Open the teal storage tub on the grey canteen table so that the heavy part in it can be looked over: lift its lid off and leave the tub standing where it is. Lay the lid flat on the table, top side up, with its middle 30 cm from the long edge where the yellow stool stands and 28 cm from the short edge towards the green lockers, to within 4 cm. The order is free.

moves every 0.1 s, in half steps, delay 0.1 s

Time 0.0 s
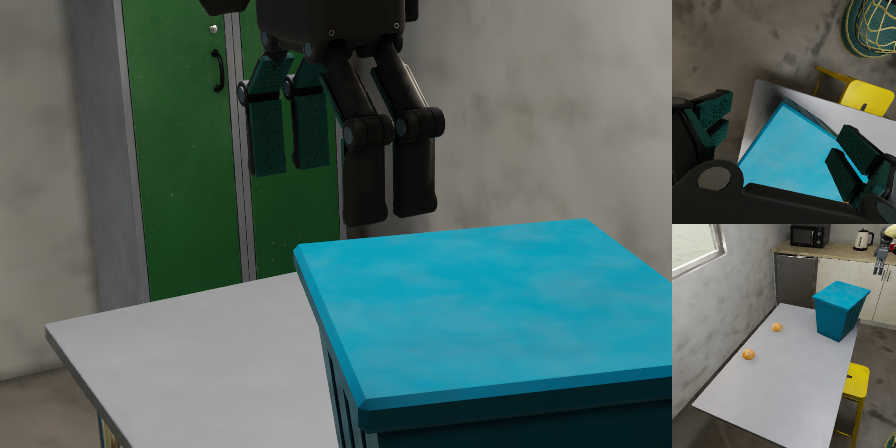C518 R499546403500600501454499589112e396456453

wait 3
R500500500e503492500
Re506486501
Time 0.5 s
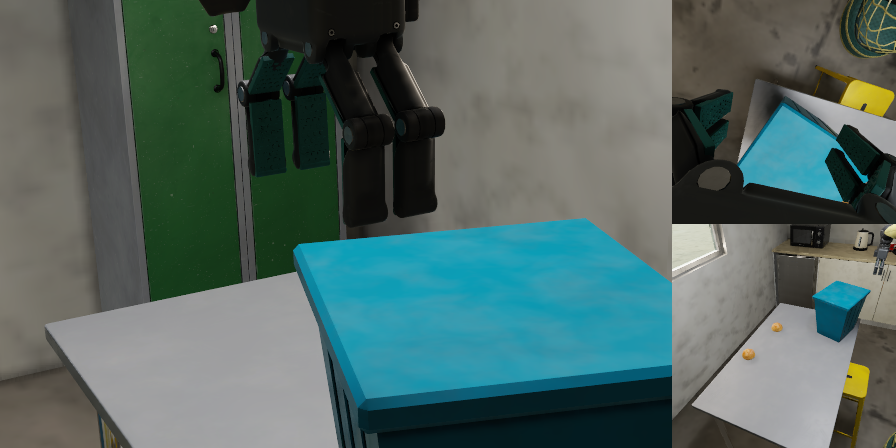C518 R499546403500600501454499589112e396456453

Re506482501
R498502501e506480501
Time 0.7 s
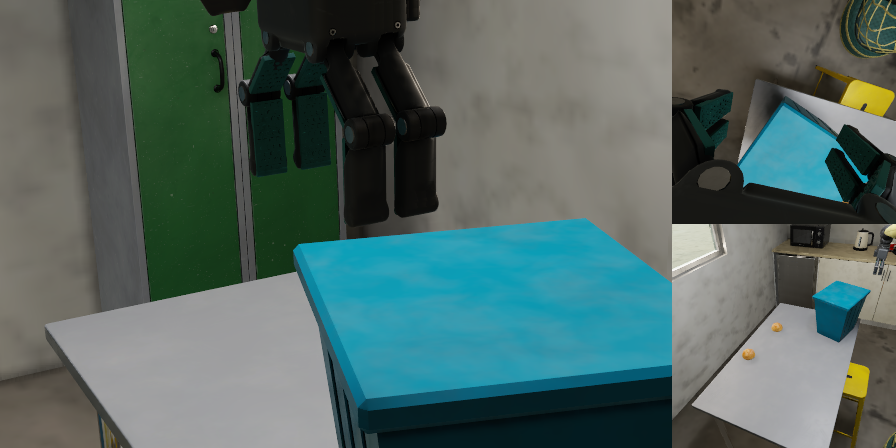C518 R500546403500600501454499589112e396455453

Re508476501
Re510474500
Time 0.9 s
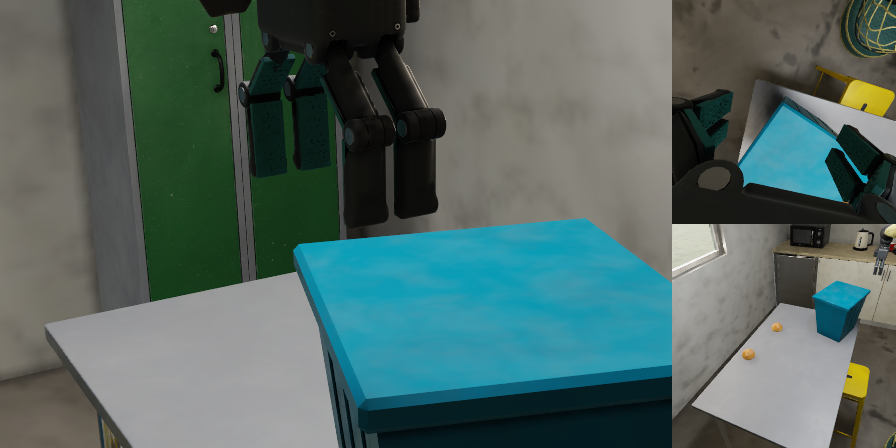C518 R500546403500600501454499589112e397453453

Re510472500
Re513470500
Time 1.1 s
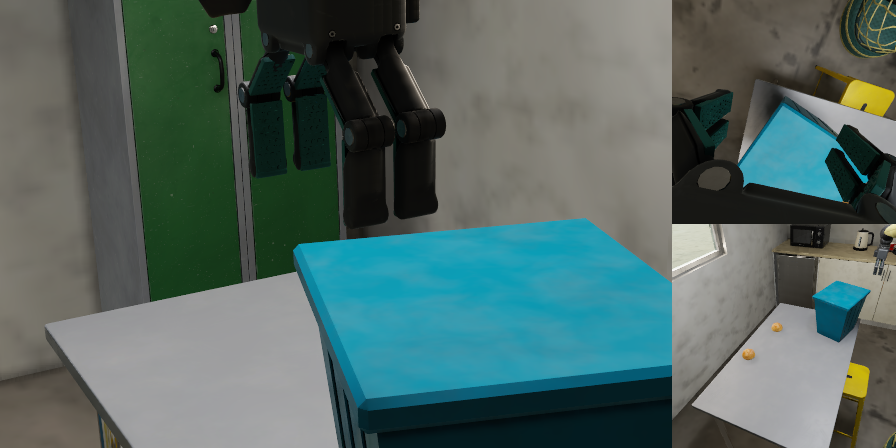C518 R500546403500600501454499589112e398450453

Re513468500
Re514468499
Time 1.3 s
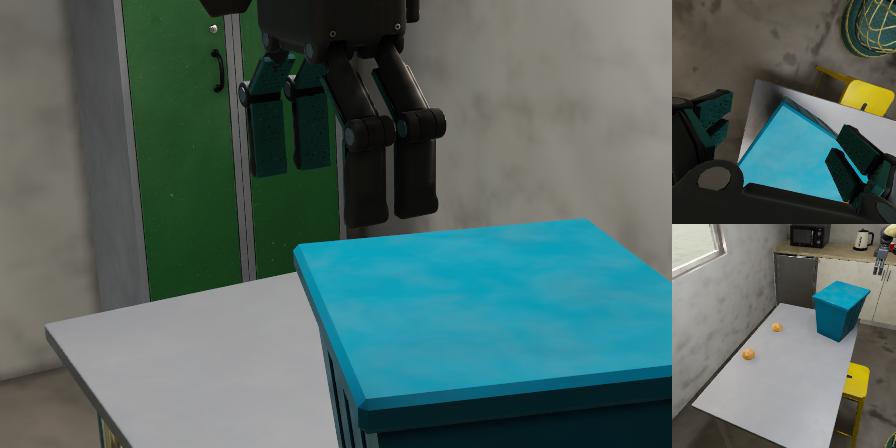C518 R500546403500600501454499589112e399447453

Re514468499
Re514466499
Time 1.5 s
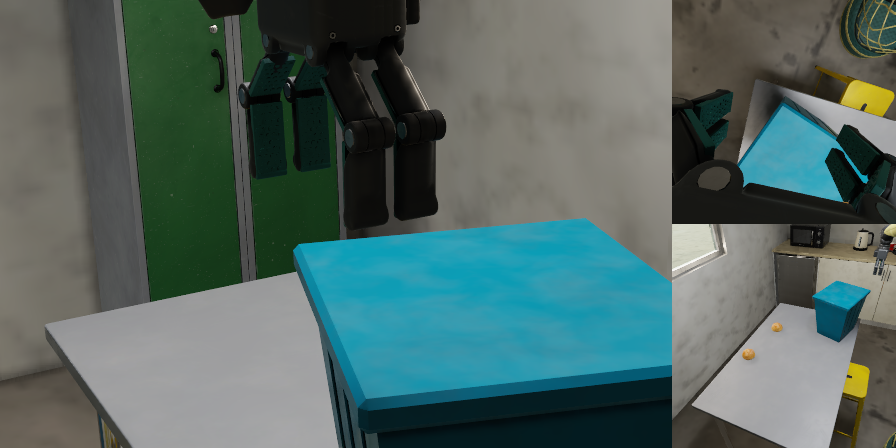C518 R500546403500600501454499589112e401443453

R500500500e516466497
Re516466497
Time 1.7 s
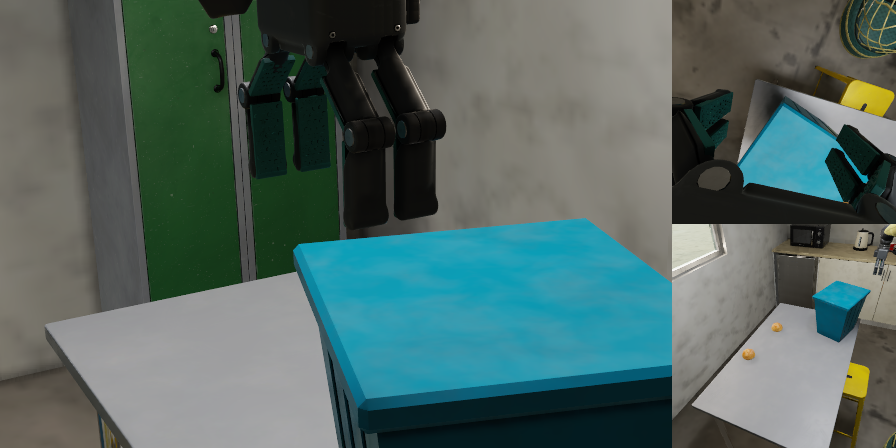C518 R500546403500600501454499589112e402439453

Re516468497
Re516468497
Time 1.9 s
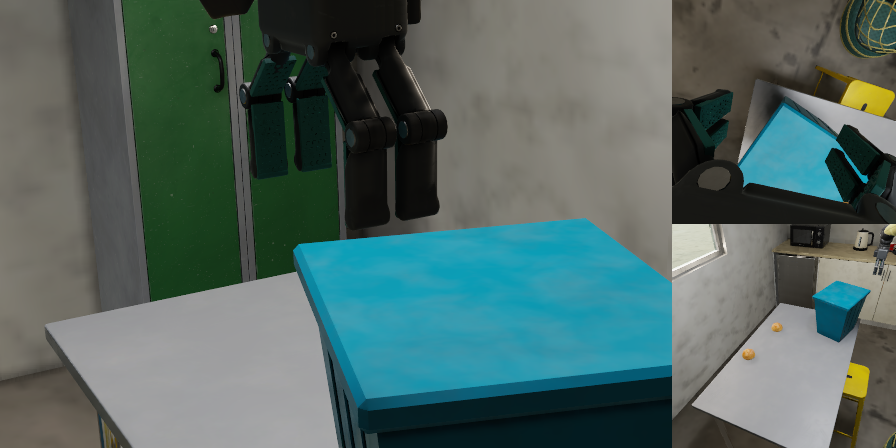C518 R500546403500600501454499589112e404436452

Re516468497
R497498500e516468497
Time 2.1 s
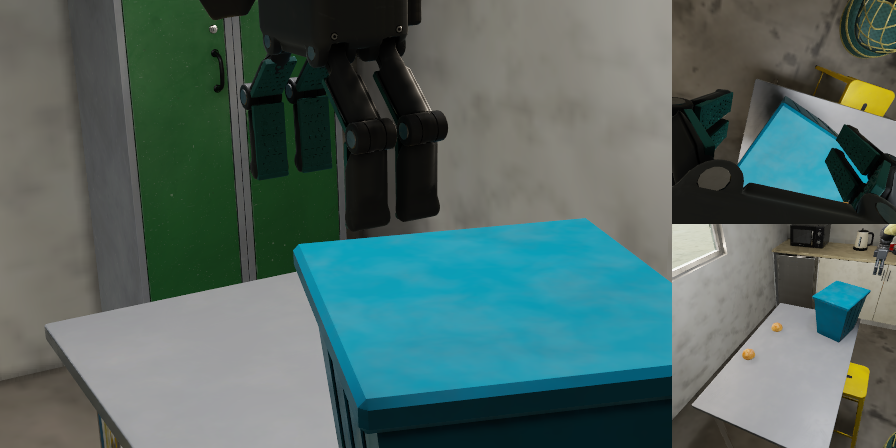C518 R500546403500600501454499589112e406433452

Re517470496
Re515472496
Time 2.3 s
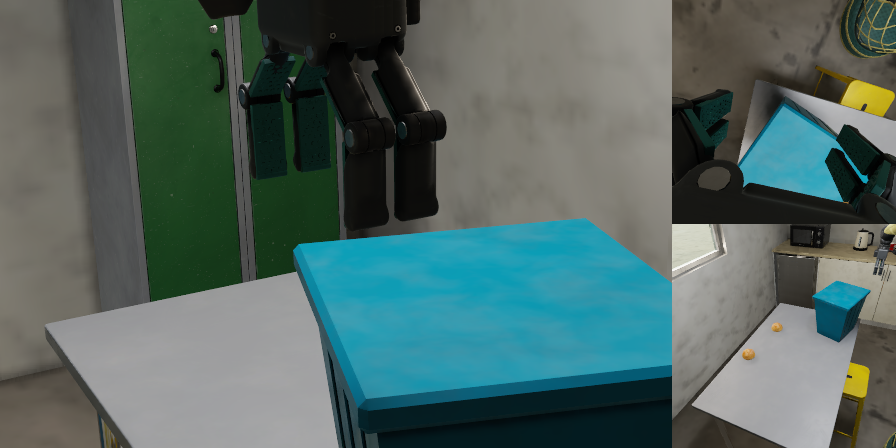C518 R499546403500600501454499589112e408429452

Re513476497
Re510482497
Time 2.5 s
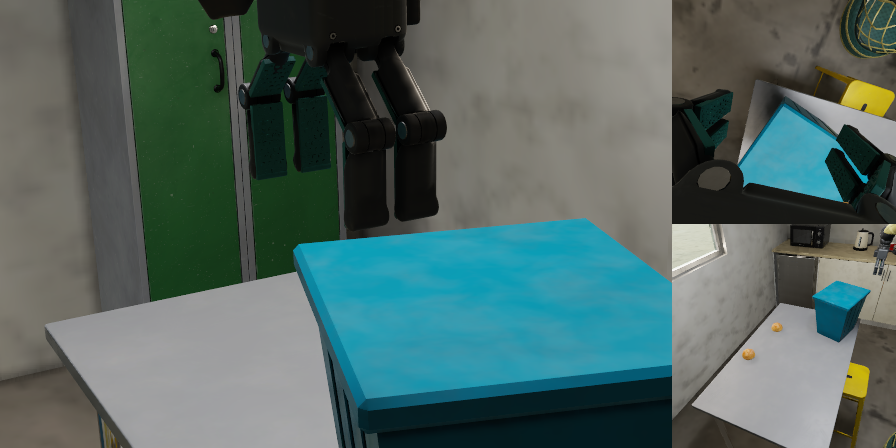C518 R500546403500600501454499589112e410426451

Re509484498
Re507488496
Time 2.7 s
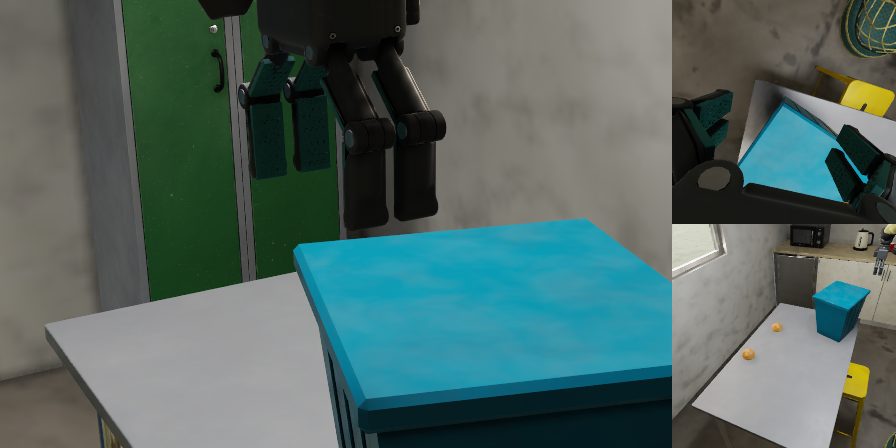C518 R499546403500600501454499589112e411424451

R500496500
Re503494500
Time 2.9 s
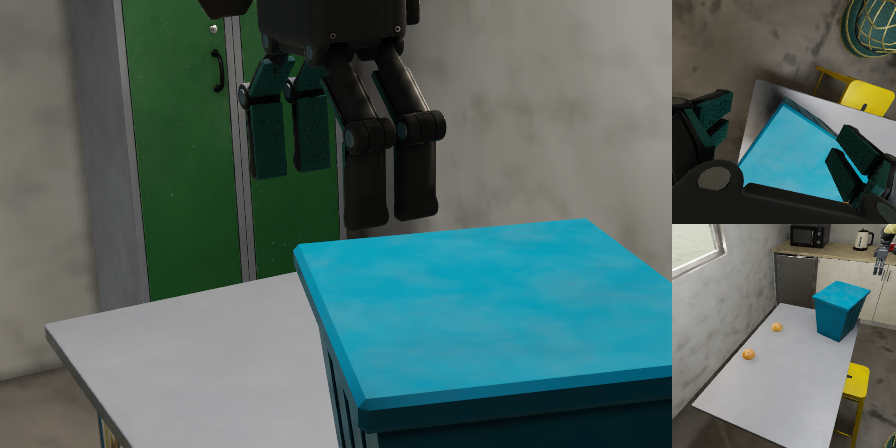C518 R499546403500600501454499589112e412423451

hold
hold
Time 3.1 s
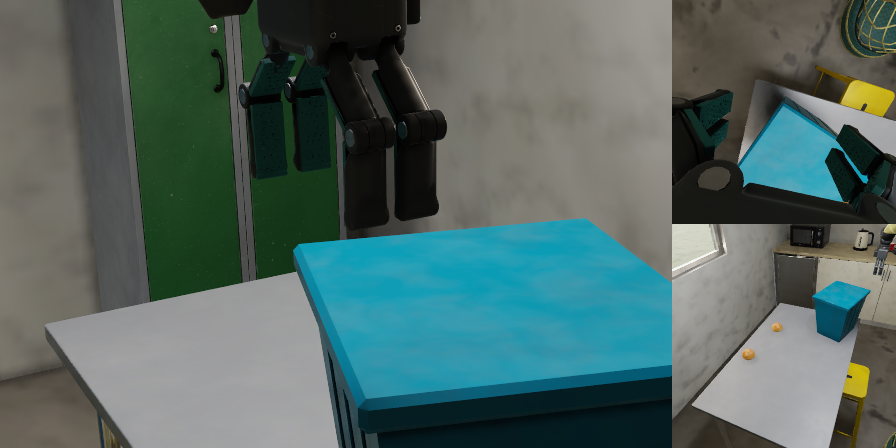C518 R500546403500600501454499589112e412422451

hold
hold
R503510510494494489460
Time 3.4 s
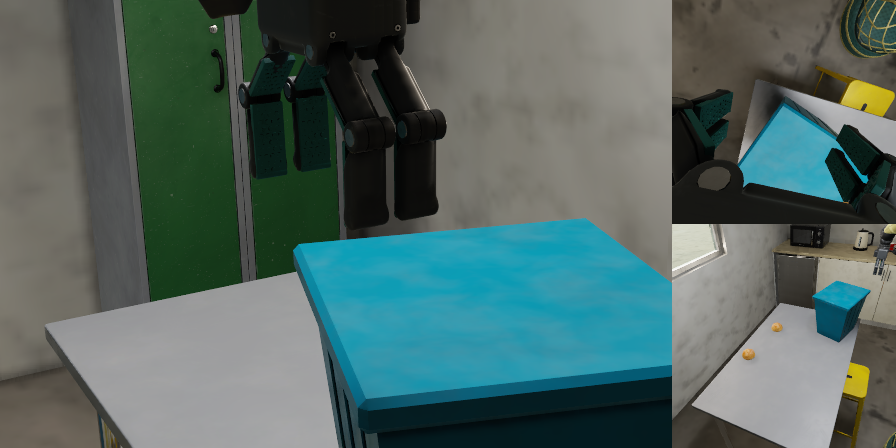C518 R500546403500600501454499589112e412422451

R507520521489486480460
R498528523487482475460
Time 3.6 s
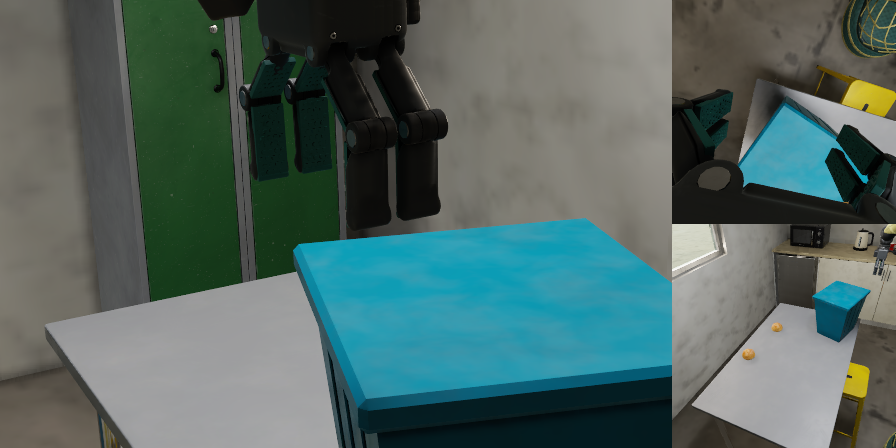C518 R500547403503600500453501588111e411422451

R493530516486482470460
R489530512485480469478
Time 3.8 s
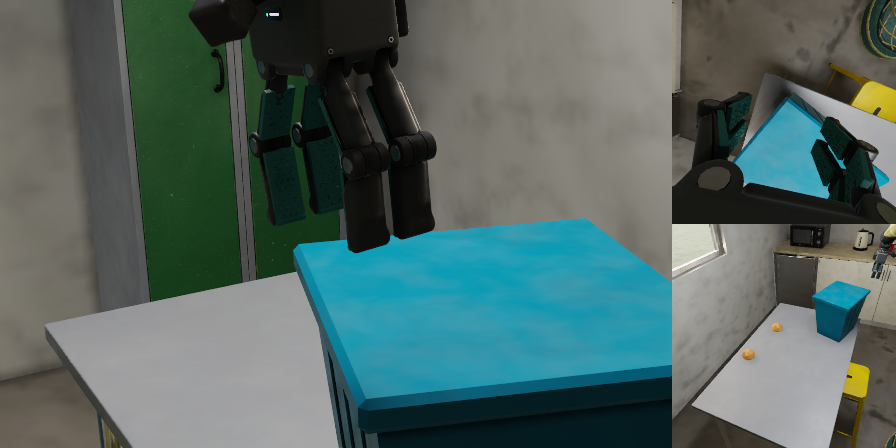C518 R500550406512599495448510585071e409420453

R489526509483480470500
R489526512484482471500
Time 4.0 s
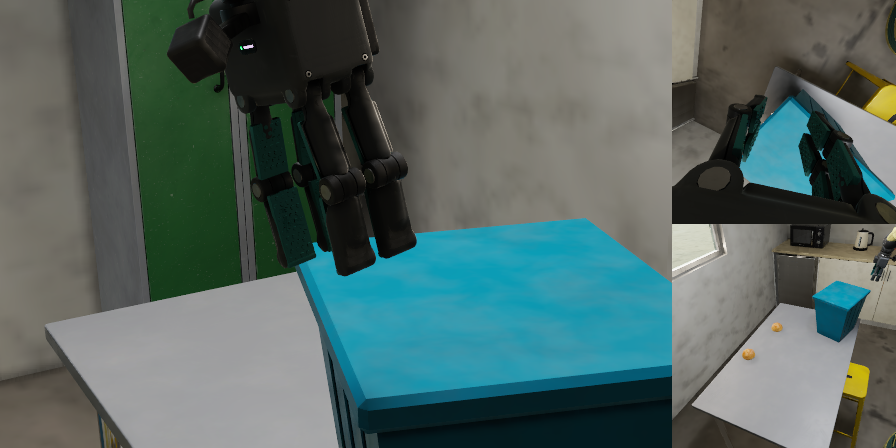C518 R499553407523597491444521580049e406417452

R490526513486482470500
R489524512486480470500
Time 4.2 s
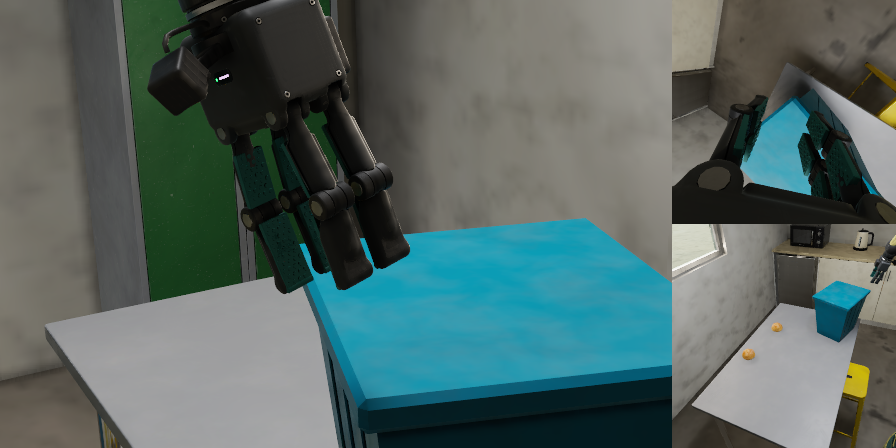C518 R498556408534593487441532574049e404415448

R486522511484480471500
R486520517484480471500
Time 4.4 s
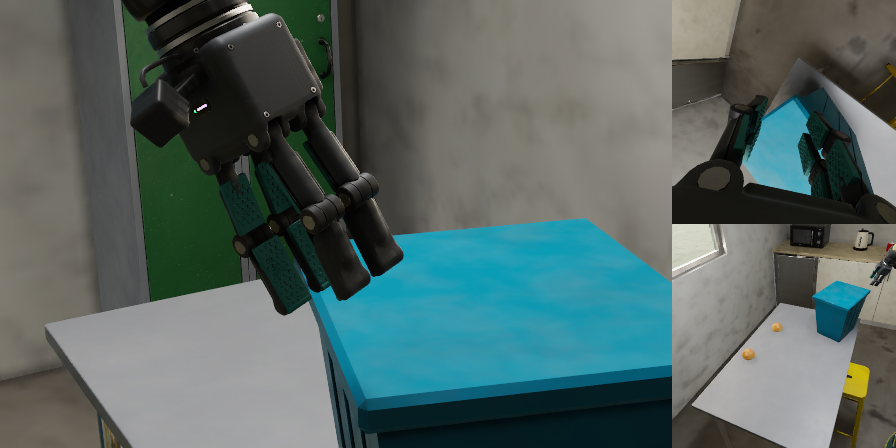C518 R498558409543589486440540570049e402413441

R487518521486480470500
R485518523486482470500
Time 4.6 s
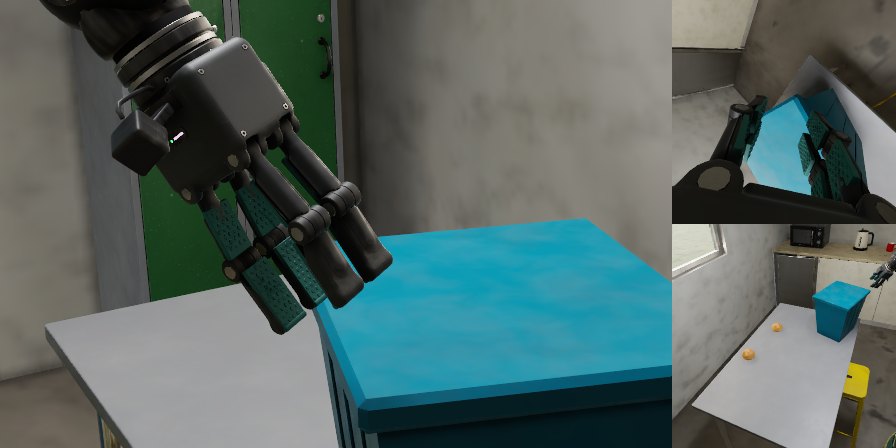C518 R496561411556582484440552561049e402412433

R484518521486482470500
R483516524484480471500e529522447
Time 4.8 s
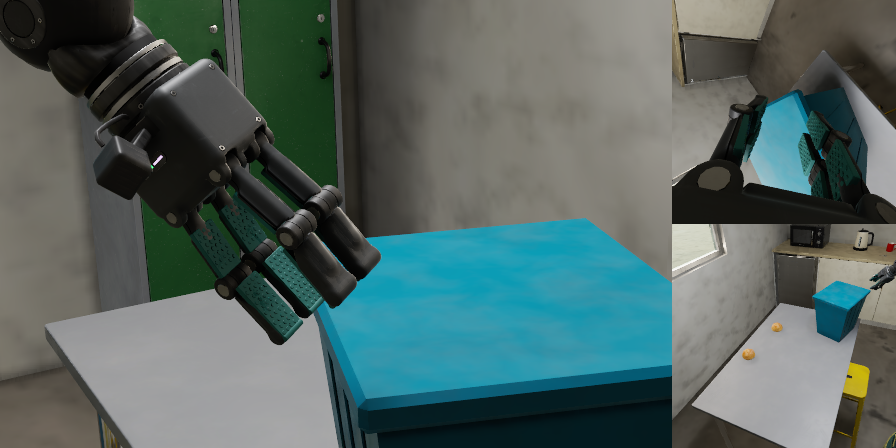C518 R495562413563576484442560556049e403413426

R483514530484480471500
R481516531486480470500
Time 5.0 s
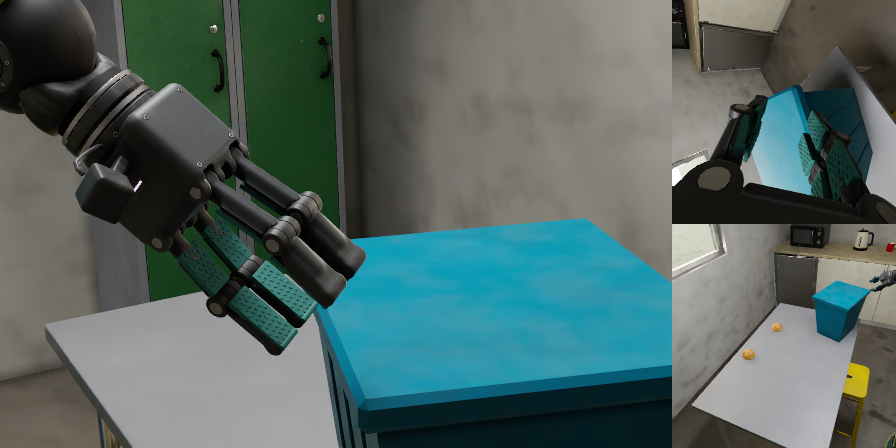C518 R493564416572568485446569548049e406415421

R480516532486480470500
R478516533486480470500
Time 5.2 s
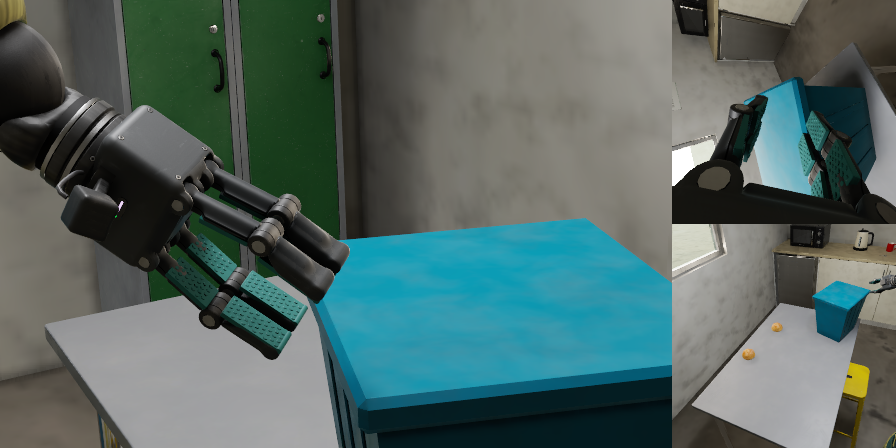C518 R491566420582556487452579538049e411419419

R477518535486480470500e562554516
R475520536483480470500e567562525
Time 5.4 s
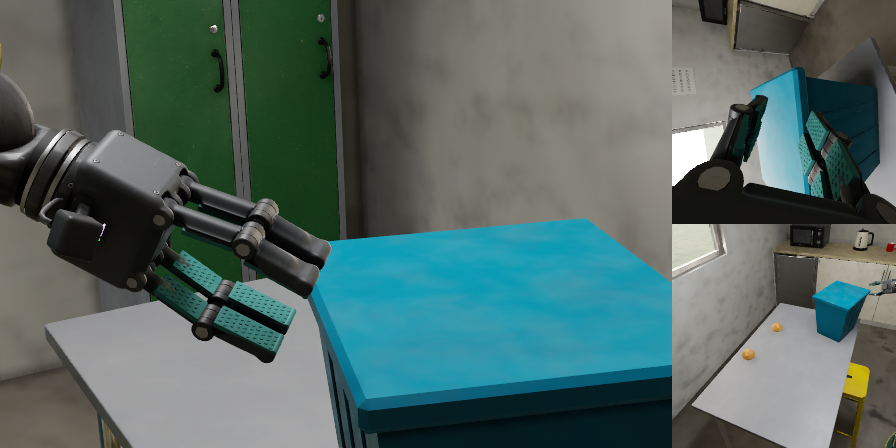C518 R489567422587549490456584533049e416423420

R475520539483480470500
R473522540486480470500
